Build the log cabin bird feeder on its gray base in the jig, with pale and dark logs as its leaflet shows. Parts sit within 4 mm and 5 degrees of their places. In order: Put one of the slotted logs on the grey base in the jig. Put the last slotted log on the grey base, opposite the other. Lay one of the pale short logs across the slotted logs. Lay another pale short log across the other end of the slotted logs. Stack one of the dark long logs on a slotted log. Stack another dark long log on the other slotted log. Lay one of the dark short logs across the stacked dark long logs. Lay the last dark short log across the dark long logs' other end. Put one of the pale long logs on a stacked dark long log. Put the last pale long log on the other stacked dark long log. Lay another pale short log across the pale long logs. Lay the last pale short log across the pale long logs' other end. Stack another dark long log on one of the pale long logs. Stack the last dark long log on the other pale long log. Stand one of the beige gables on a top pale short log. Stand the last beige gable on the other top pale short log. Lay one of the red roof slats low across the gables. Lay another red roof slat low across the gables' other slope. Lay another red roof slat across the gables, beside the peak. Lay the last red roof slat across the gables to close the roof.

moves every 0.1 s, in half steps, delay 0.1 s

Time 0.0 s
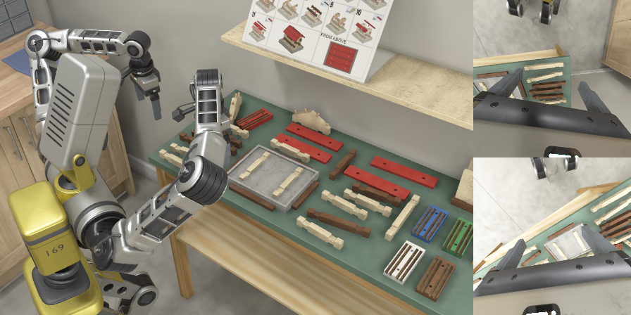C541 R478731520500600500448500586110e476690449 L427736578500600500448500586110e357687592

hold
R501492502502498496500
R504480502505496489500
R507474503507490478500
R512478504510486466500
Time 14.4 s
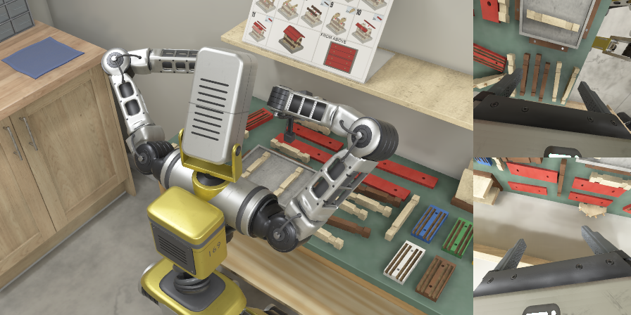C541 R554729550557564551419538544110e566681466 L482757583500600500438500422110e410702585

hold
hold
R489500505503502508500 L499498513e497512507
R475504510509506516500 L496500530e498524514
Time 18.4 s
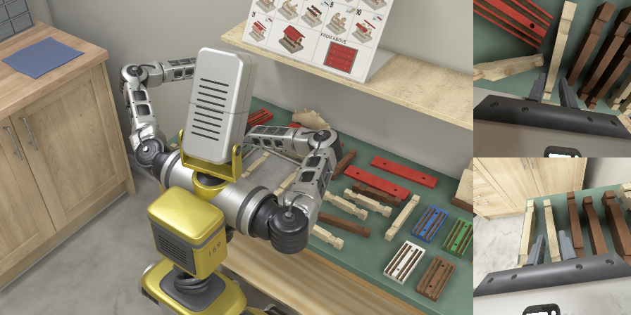C541 R460791588433562541552500586028e553737525 L477788632500600500441500419028e415723596

R500518500e496504501
R500512500e497502502 Le503502500
Re500502500
hold
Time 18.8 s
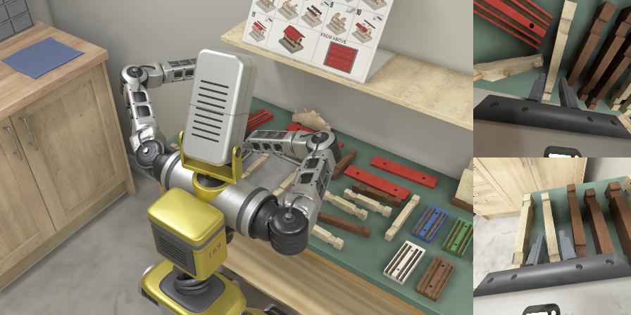C541 R460795588433561541552499586028e553739526 L477789632500600500441500419028e415723596

hold
hold
R500500500500500500472
hold
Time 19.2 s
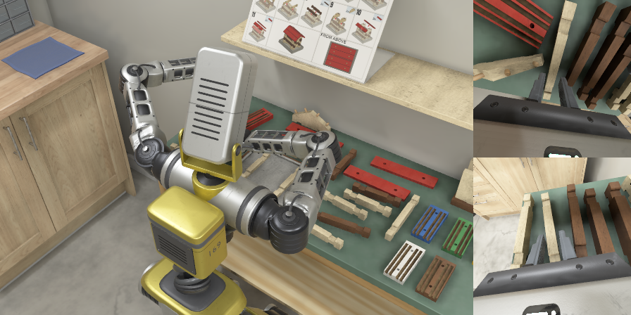C541 R460795588433561541552500586028e553739526 L477788632500600500441500419028e415722596

hold
hold
R502498499
R503484498
R508466494497500500500
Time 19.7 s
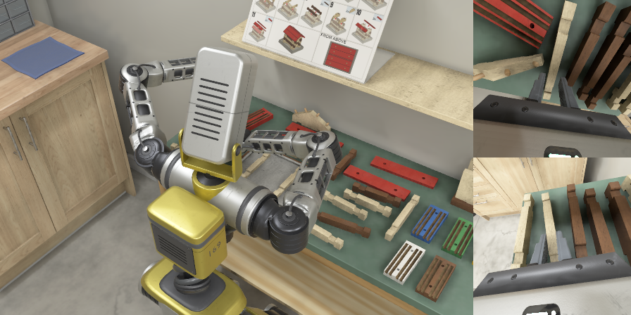C541 R460795588433561541552500586018e553739526 L477788632500600500441500419028e415722596

R526458482493502497500
R547460467492504496500
R569466452495504496500
R582474442496506498500
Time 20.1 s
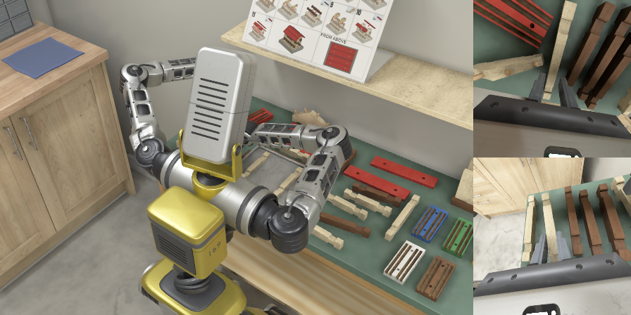C541 R467786583435565540554502584018e559732522 L477788632500600500441500419028e415722596

R587484439497506500500e574462435
R587490436500506500500
R587494436501504502500
R588496438504504502500
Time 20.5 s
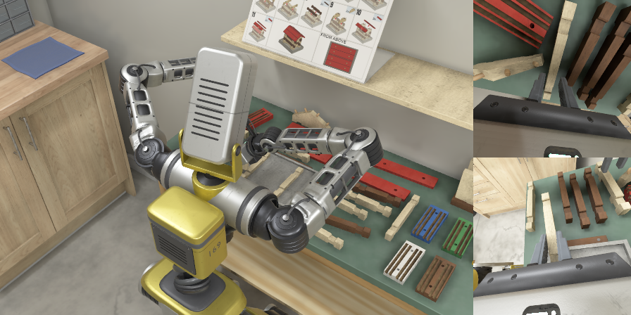C541 R486782569437565543558502582018e575723508 L477788632500600500441500419028e415723596

R590498437504506502500
R588498438504506502500
R582502442503504500500e551516393
R570504450501504502500
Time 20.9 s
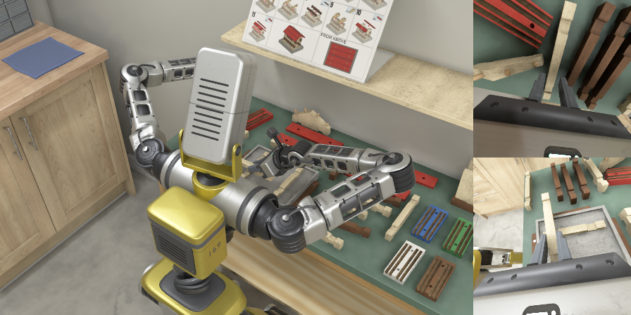C541 R506782555438562548561500579018e590725486 L477788632500600500441500419028e415723596

R551510464
R531518478
R515514490500500500500
hold
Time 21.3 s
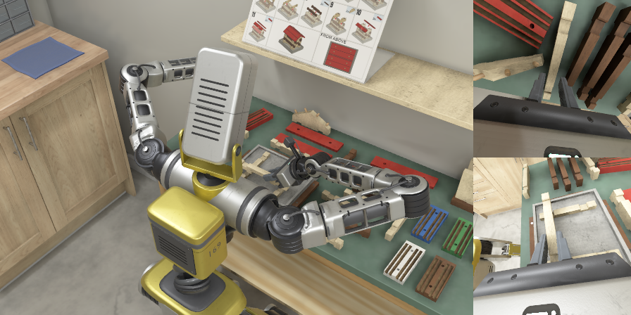C541 R515784549438562549562501578018e595730470 L477788632500600500441500419028e415723596

hold
hold
R501506502 L500508500
R501512502 L500516500
R500516500 L498522501
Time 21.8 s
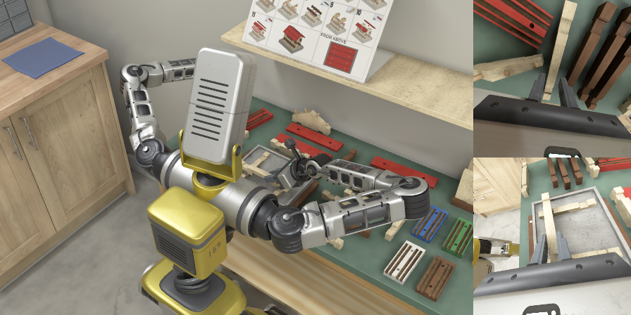C541 R516785548438562549562500578018e596731470 L477789632500600500441500419028e415723596

R500516500 L497526500e496524505
R498514501 L499526498
R498514501 L500524500
R500514500 L500518500
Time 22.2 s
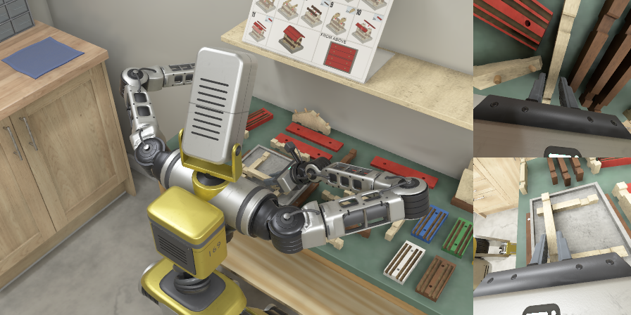C541 R516788549438562549562500578018e596732471 L477794632500600500441500419028e415727597

R502510499 L500512500
hold
hold
hold
R501500502499500498511 L500500500500500500472
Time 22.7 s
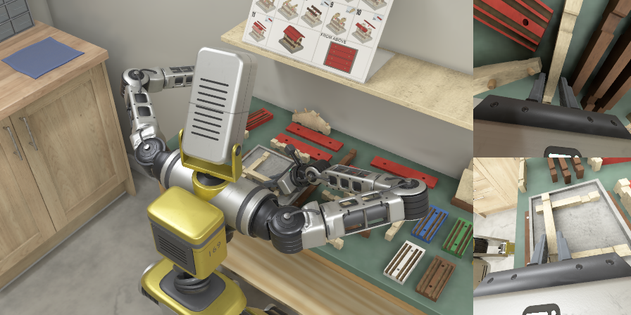C541 R516790548438561549562500578018e596733471 L477797632500600500441500419028e415727597

hold
R500500500
hold
R500490500 L500490500
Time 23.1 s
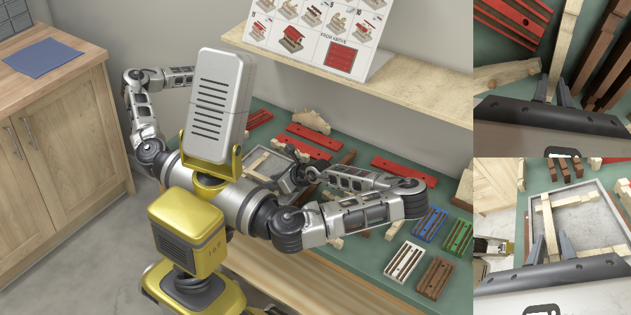C541 R516790549439562549562500578029e596733471 L477797632500600500441500419018e415727597

R500474500 L502472499
R505466497499500498500 L505456489500502500500
R517470493495500493500 L509450471498508501500
R538476488490502485500 L521456451497512500500
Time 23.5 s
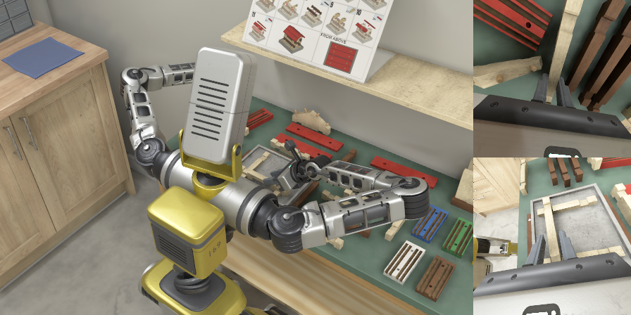C541 R516786548439563549563500578029e596731470 L477792631500600500441500419018e415726597

R563486478482502478500e497466468 L535468429499514498500
R581494469476500473500 L547480418499510498500
R591500465471500469500 L560490418e535478505
R597504464470502465500 L569498422500498500500e549476507
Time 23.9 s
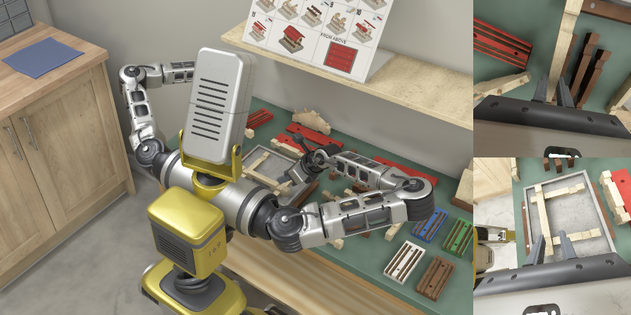C541 R529782544450577540563500578029e595725463 L484784617501600500434500425017e415723596

R598508462469502463500 L571502423502496499500e558478506
R600510461469502463500 L569502422e561480503
R601512463471502462500 L568500420499498498500
R597514464472502464500 L567498418500498500500
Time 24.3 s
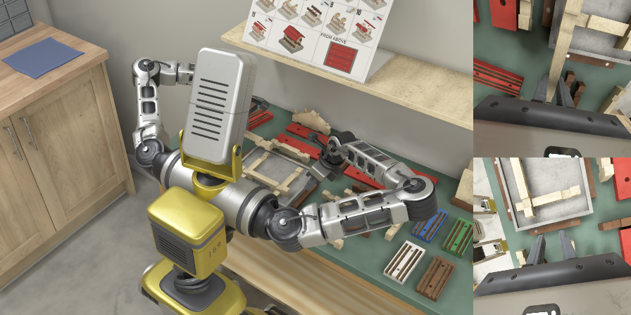C541 R550783535473594521564501576029e594719459 L499784600501600500435501424017e428717597

R587514468474502467500 L568500420500498500500
R570516475479502473500 L563500423500498500500
R546520482485500482500 L559500431498498501500e573484485
R525518490493500490500 L547506445
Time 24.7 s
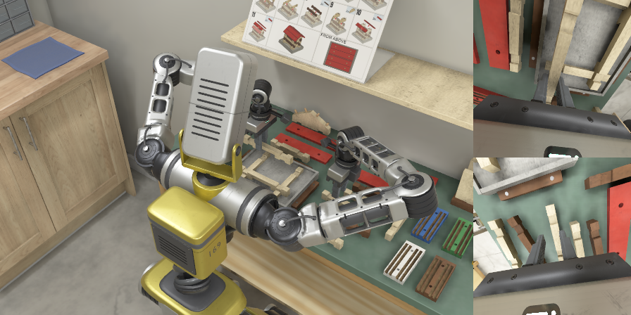C541 R568786528495600503566501575029e593717459 L514784582500600500437501423017e444714596

L531512464500498500500
L515512482
L505506494
hold
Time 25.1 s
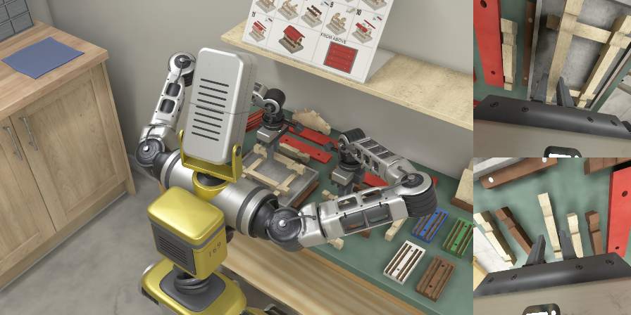C541 R571788527499600500566500575029e593717460 L521786573500600500438500422017e454713594

hold
hold
L498506501499500498500
L498512501
L498516501
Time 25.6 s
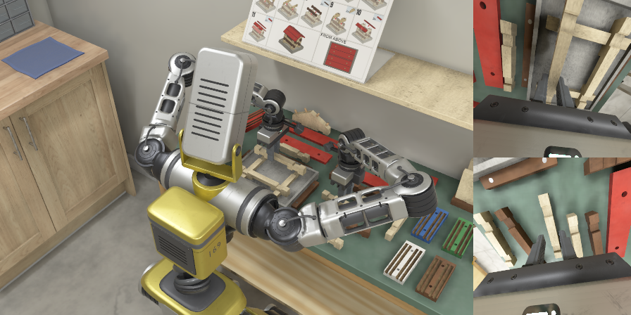C541 R571788527500600500566500575029e593717460 L521787573500600500438500422017e454714594

L501516502
L500516500
L500514500
L500512500
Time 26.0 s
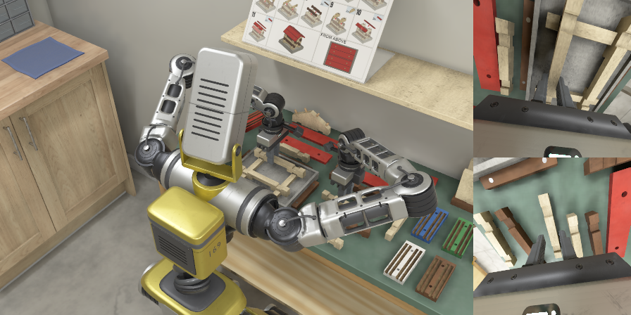C541 R571788527500600500566500575029e593717460 L521790573501600500438500422017e455715595

L500510500
hold
hold
L500500500
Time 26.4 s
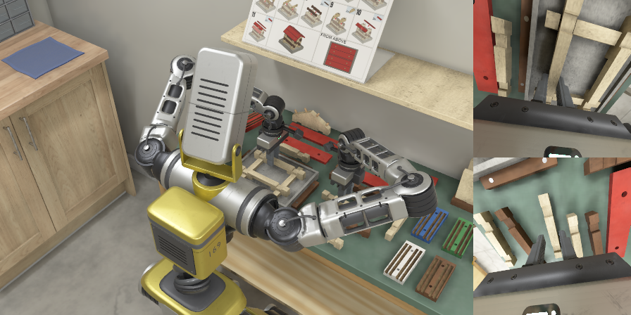C541 R571788527500600500566500575029e593717460 L521792573500600500438500422017e455716595

hold
hold
hold
L500500500500500500511
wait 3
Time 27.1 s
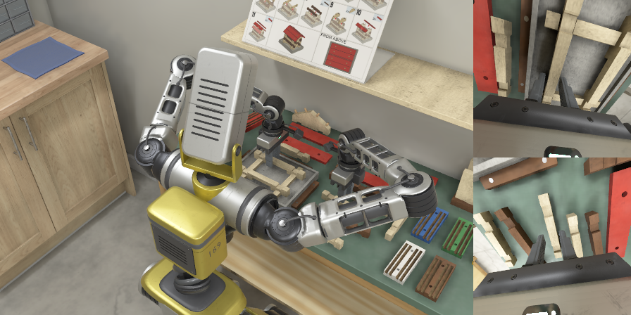C541 R571788527500600500566500575029e593717460 L521792573500600500438500422028e455716595

L500494500
L500478500
L502464503
L511462512
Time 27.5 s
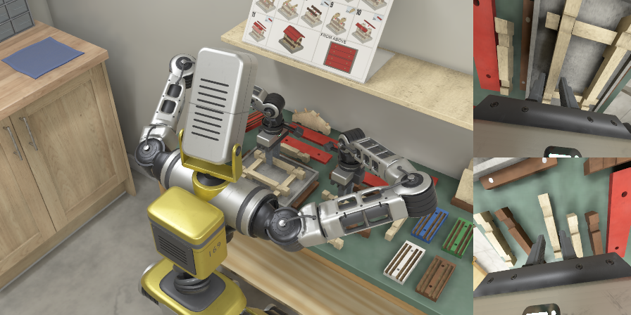C541 R571788527500600500566500575029e593717460 L521789573501600500438500422028e455715595

L522470528
L539482548500502500500
L551496562
L553508565500502500500
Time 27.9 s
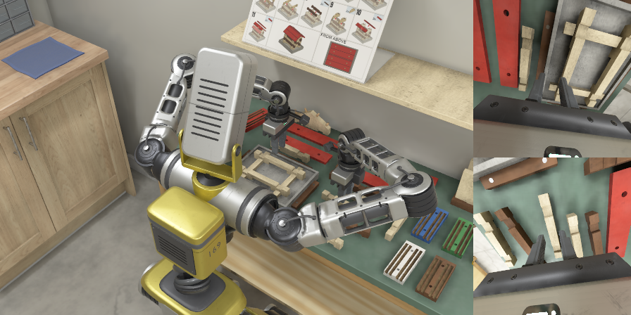C541 R571788527500600500566500575029e593717460 L527783581501600500437500422028e456714594

L545518556
L528526536
L515526518
hold
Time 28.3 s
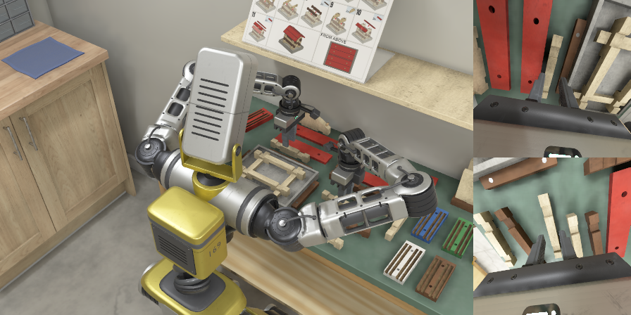C541 R571788527500600500566500575029e593717460 L536787591500600499436500423028e464720593

hold
L500500500
hold
L500502500
L501508502501502502500
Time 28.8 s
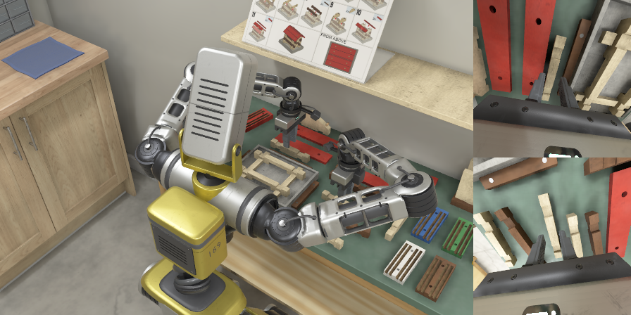C541 R571788527500600500566500575029e593717460 L536788592501600500436500423028e465721593

L501516502
L501520502500500500500
L500522500
L500522500e503506500
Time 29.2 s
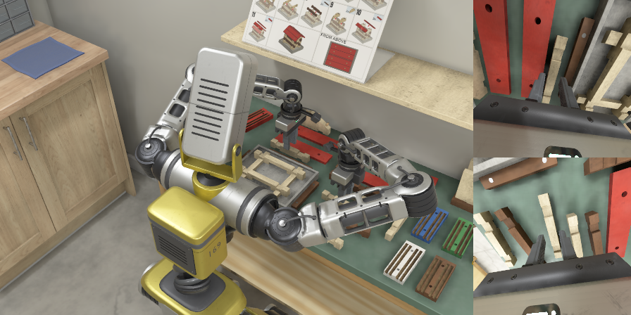C541 R571788527500600500566500575029e593717460 L537791592500600500436500423028e466722593

L500520500e504504499
L500514500e500502500
L498508501
hold
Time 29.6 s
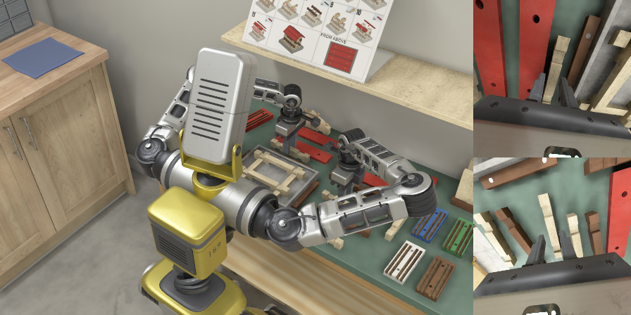C541 R571788527500600500566500575029e593717460 L537795592500600500436500423028e466724593

hold
L500500500500500500472
hold
hold
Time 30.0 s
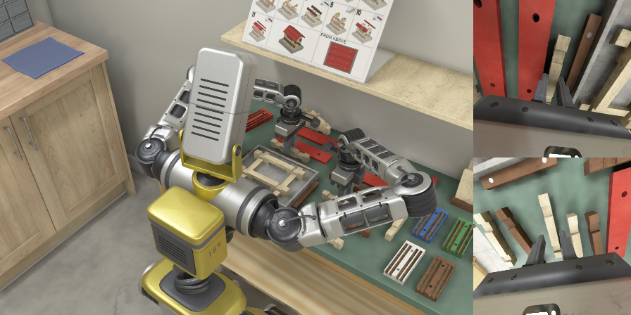C541 R571788527500600500566500575029e593717460 L536796592500600500436500423018e466724593

hold
L500498500
L499484498499502498500
L498464497498506497500
R500500500 L490456490494518495500
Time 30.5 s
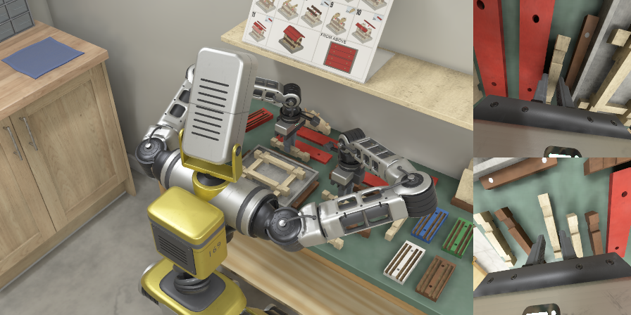C541 R571788527500600500566500575029e593717460 L536793592501600500435500424017e466723593

L483460480489532491500
R500500500499500498500 L474464477489546488500
R500500500 L468468476492554486500
L465474475497558490500
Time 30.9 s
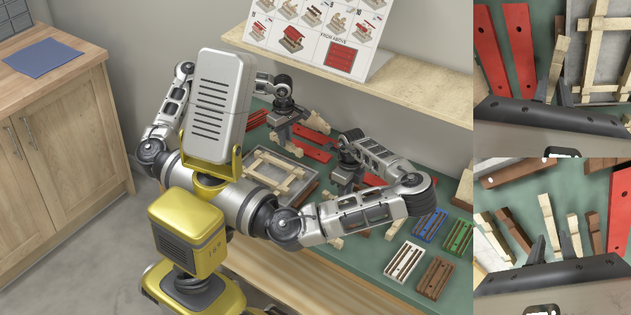C541 R571788527500600500566500575029e593717460 L532785588507599492417502445017e458721596

L465480475503558493500
L463484475505558497500
L460488474507560500500e472492502
L459490473508560501500e476488500
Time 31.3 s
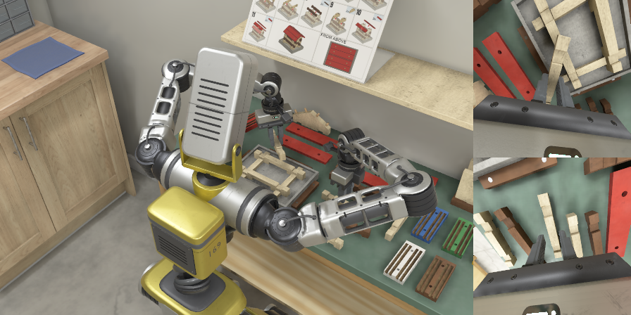C541 R571788527500600500566500575029e593717460 L524780582508599491401507487017e449721598

L458492471508558501500e476490500
L456494470510558503500
L456494470510558503500
L459496473508554504500
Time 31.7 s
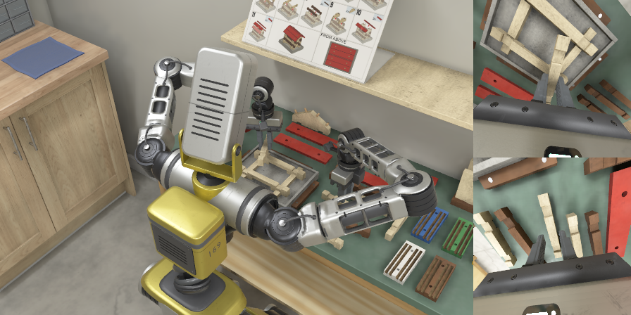C541 R571788527500600500566500575029e593717460 L514779576504600496405505532017e443719598

L463502475506548505500
L473512480505536504500
L484522487502522503500
L492518496501510502500
